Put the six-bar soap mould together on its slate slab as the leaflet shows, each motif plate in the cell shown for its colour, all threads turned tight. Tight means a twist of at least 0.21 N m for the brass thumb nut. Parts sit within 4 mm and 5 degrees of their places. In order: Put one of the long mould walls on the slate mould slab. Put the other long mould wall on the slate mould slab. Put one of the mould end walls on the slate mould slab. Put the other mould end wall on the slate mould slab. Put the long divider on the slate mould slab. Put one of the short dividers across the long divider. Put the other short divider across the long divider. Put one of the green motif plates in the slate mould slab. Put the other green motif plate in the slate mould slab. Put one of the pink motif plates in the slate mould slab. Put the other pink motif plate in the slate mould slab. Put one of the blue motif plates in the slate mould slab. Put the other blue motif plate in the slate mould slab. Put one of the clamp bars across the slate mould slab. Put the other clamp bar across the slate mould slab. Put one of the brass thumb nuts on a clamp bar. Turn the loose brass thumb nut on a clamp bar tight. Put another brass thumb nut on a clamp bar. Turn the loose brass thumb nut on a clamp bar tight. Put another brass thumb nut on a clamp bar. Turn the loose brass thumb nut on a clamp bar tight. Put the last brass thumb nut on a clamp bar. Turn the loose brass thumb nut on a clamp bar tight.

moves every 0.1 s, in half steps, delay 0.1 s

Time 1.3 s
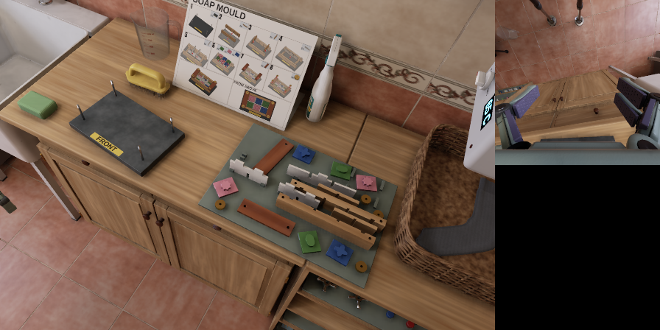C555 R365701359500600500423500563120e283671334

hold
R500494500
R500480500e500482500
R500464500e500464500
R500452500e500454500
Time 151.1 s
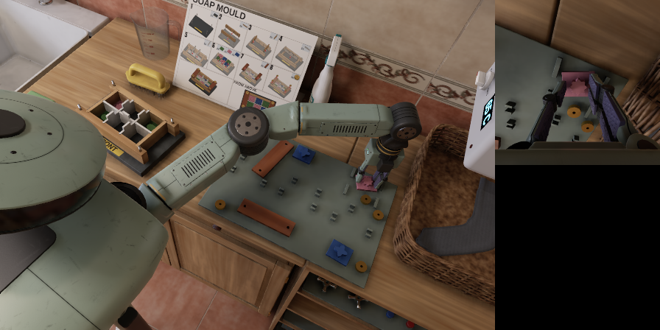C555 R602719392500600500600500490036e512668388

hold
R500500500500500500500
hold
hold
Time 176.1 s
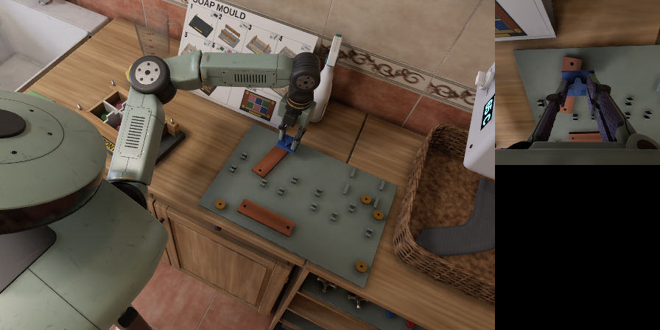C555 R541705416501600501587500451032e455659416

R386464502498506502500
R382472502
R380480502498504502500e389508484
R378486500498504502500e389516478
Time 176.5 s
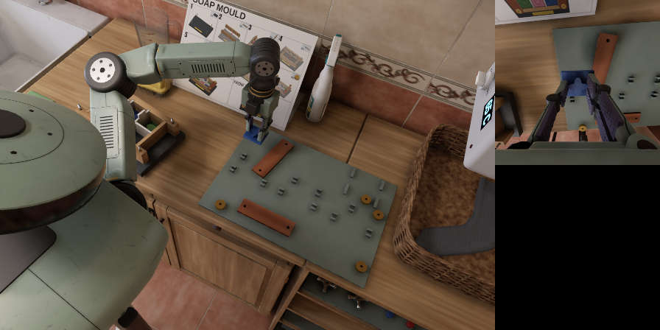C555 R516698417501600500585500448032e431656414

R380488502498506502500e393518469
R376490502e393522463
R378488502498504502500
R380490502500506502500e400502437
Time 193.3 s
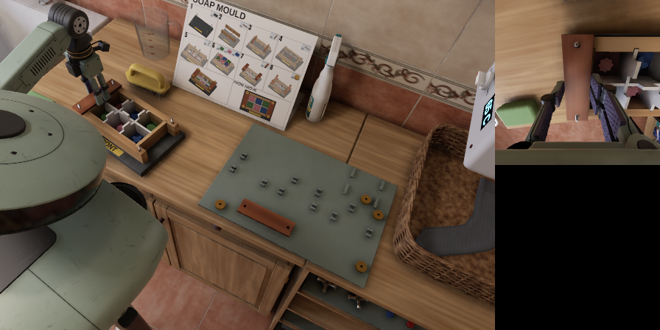C555 R400706451500600500581500442043e367666369

hold
R500500500500500500511
hold
hold
hold
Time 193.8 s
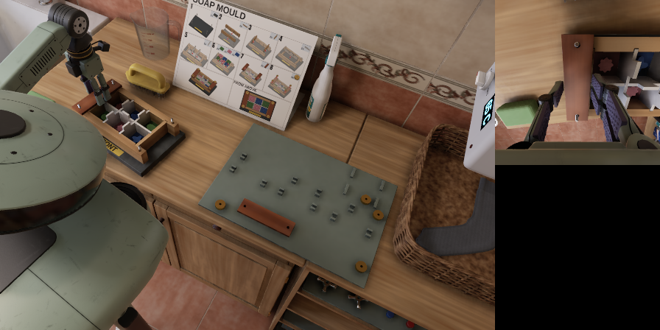C555 R400706451500600500581500442052e367666369

hold
hold
R500482500
R504464498498502500504
R527454483498508500500
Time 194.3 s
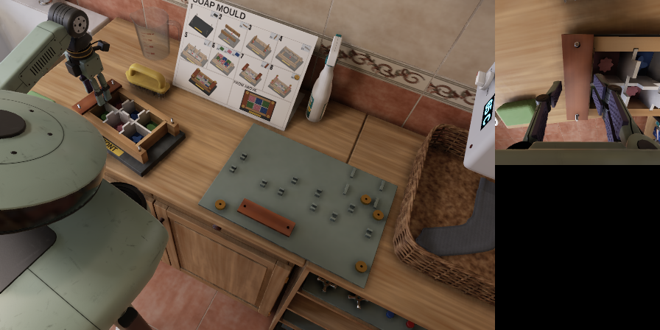C555 R400705451500600500581500442054e367665369

R555454464500514500500
R578472443500522500500
R596490431500530500500
R602500429500532500500
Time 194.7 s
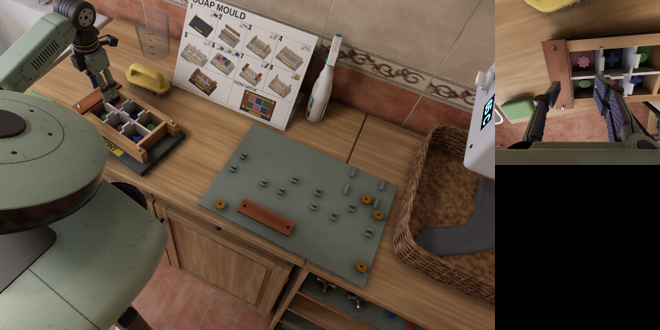C555 R411696443500600500575500433058e368661368

R602500429498532500500
R602500429498532498500
R604502429498534498500
R604502429498534498500
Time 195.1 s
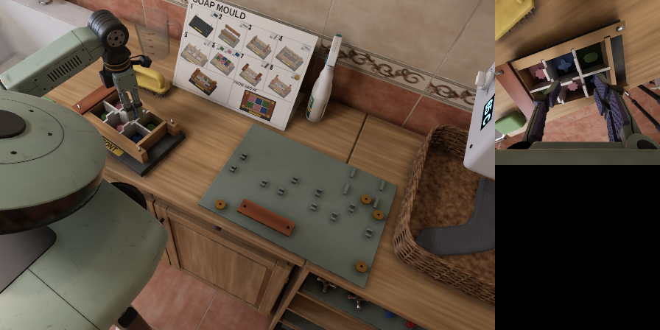C555 R433696428499600501556501417058e369659368

R606500429498534498500
R604502429498532498500
R604508429498532498500e542504569
R604512427498534498500e555506578
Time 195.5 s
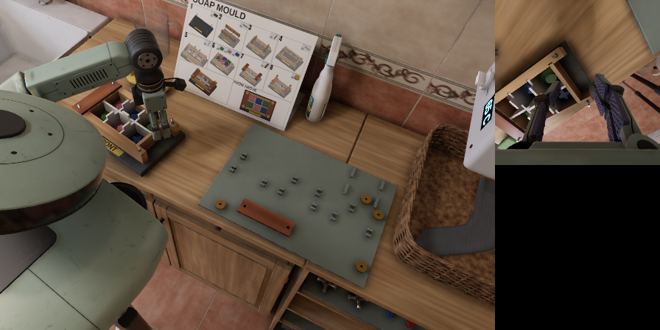C555 R455696412500600500534501406058e375656376

R604512429498534498500e564490570
R606512427500534498500e578478568
R604514429500532498500e593496581
R604518429498532498500e605504585
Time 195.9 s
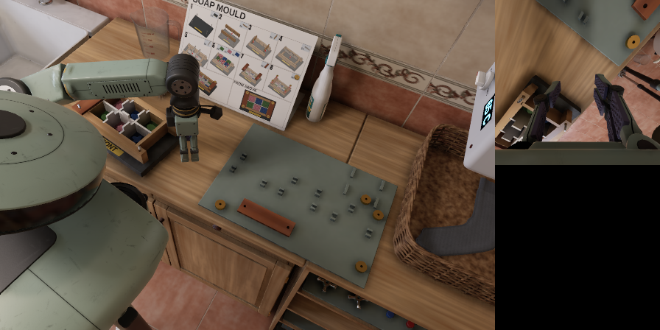C555 R478699396499600501509501400058e389653392

R604522429498534498500e623516586
R604522429498534498500e632510572
R604526429498534498500e644522565
R602530429500532498500e646520549
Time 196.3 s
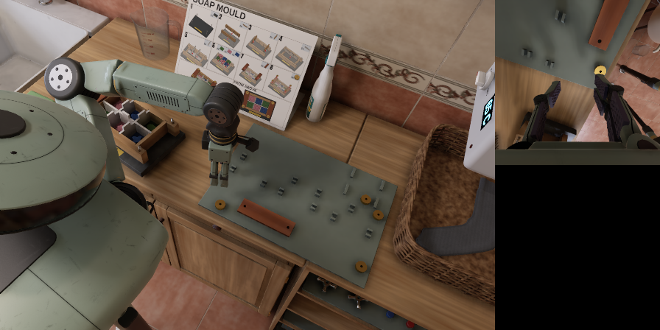C555 R497702383499600500488500401058e415654409

R600534433500532498500e641514529
R590532439500530498500e635530522
R576532446498526498500e614534512
R555532464498518498500e576524504
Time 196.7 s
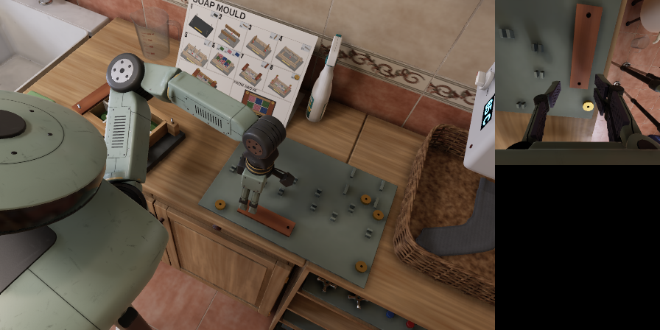C555 R520710367499600501462500408058e446659416

R531528481
R514520492
R504512498500502498500
R500506500
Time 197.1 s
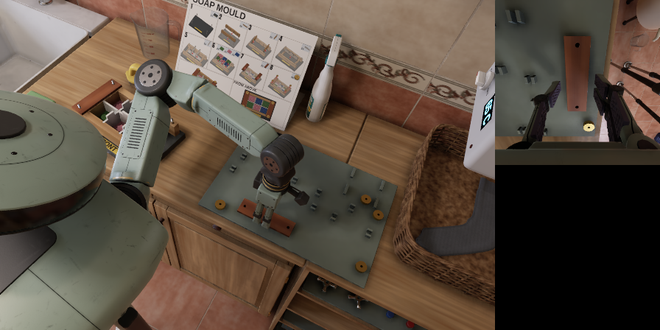C555 R528715361499600500455500411058e458662417

R500504500
hold
hold
hold
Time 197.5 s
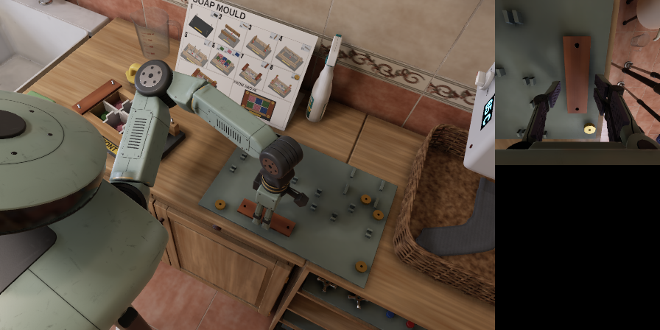C555 R528716361500600500454500411058e458663417

R500514500
R502526500500498500500
R502524500
R500514500
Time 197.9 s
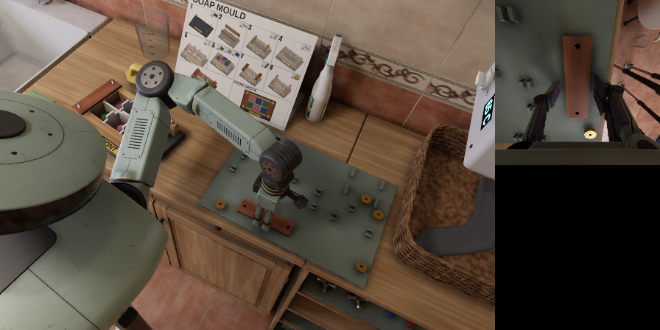C555 R528720361500600500454500411058e458664417

R498506500
hold
hold
R502500500500500500460
R500500500500500500460
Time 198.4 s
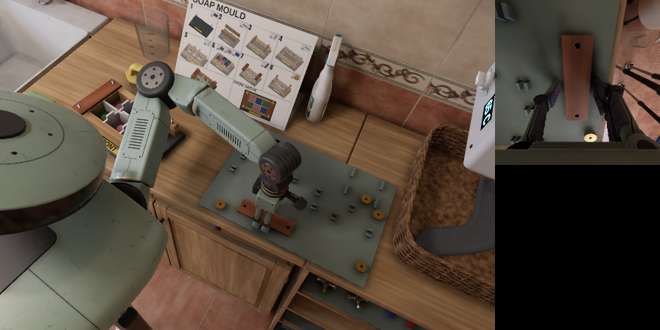C555 R528721361500600500454500411058e458664418

R500500500500500500460
R500500500500500500460
R500500500500500500460
R500500500500500500490
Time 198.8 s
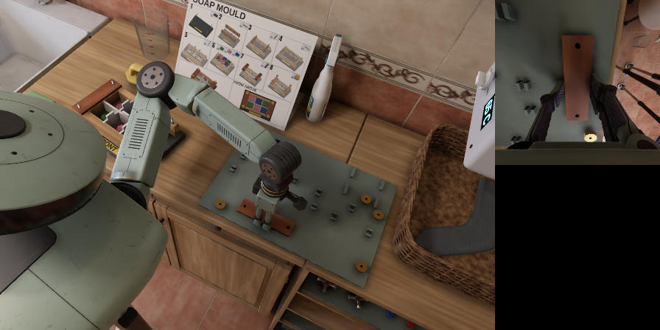C555 R528721361500600500454500411044e458664418

R500500500500500500490
R500500500500500500490
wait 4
R498482500
R492462504500498500500
